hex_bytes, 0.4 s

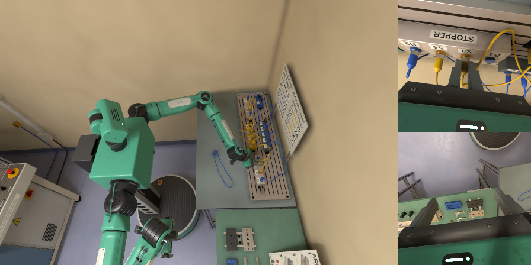R -229 925 96, 0 100 0, 0 0 100, 110. L 226 1217 545, 71 70 -6, 8 -1 100, 13. Base. Camera 1298, -10 83 55, 99 12 0

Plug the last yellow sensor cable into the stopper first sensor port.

8008008008008008000007FF8008007F780C808B51800800800
